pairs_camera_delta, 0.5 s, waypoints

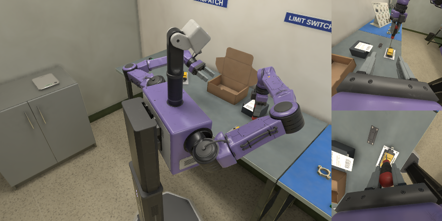R 470 4 1171, 2 78 62, -26 61 -75, 30. L 256 -199 1337, 70 65 -29, -67 47 -57, 58. Base. Camera 942, -2 -78 -62

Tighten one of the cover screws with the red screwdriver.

R: position x=+2 y=-2 z=+2 rotation rx=-1.8 ry=-56.9 rz=-45.2 grip=-10 | L: position x=+0 y=+0 z=+0 | base forward=+0 left=+0 turn_left=+0.0
